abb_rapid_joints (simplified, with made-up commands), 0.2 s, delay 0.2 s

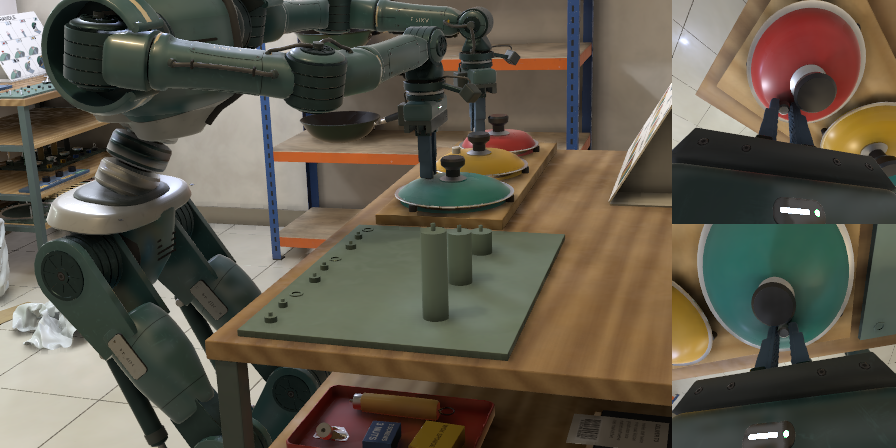R joints 79 -14 -85 66 -103 93 -102, 419 158 71, 1 0 -100, 2 -100 0, 15. L joints 78 82 -84 82 -91 84 -149, 414 549 70, 1 -1 -100, 51 -86 1, 15. Torso joints 326. Base. Camera 883 -1448 461, -36 89 -28, 93 35 -6
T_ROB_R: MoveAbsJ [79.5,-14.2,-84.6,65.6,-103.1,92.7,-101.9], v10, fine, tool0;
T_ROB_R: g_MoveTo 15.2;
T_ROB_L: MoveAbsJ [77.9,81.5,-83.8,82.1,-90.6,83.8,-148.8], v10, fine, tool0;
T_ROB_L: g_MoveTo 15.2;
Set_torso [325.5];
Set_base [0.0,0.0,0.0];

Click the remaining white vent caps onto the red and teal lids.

T_ROB_R: MoveAbsJ [78.7,-14.9,-85.6,64.1,-103.5,92.1,-102.5], v30, fine, tool0;
T_ROB_R: g_MoveTo 0.0;
T_ROB_L: MoveAbsJ [76.9,81.0,-84.2,81.2,-90.5,82.3,-149.1], v30, fine, tool0;
T_ROB_L: g_MoveTo 0.2;
Set_base [0.0,-0.2,0.0];
